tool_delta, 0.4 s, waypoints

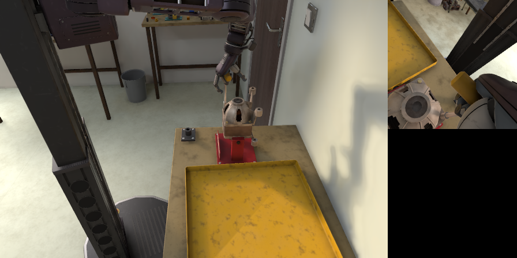R 114 496 857, 35 94 0, -89 34 -30, 55, tips 11 -11 103, 17 34 55, 4 81 105, -8 29 52, -16 26 51. Base. Camera 767, -3 62 78, 100 4 0

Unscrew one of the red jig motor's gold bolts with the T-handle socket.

R479497498510466405501t500500500i500502497m500500500r499503499l501499499 B500500500
